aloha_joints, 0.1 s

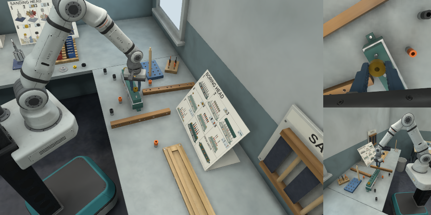R joints 15 31 115 0 34 -56, 520 -124 139, 0 0 -100, -65 76 0, 28. Torso joints 552. Base. Camera -95 -858 1019, 51 45 -73, 69 -72 4
[0.264, 0.538, 2.005, -0.001, 0.601, -0.974, 0.25, 0.552, 0.000, 0.000, 0.000]

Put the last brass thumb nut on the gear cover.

[0.263, 0.558, 2.005, -0.002, 0.582, -0.973, 0.00, 0.552, 0.000, 0.000, 0.000]
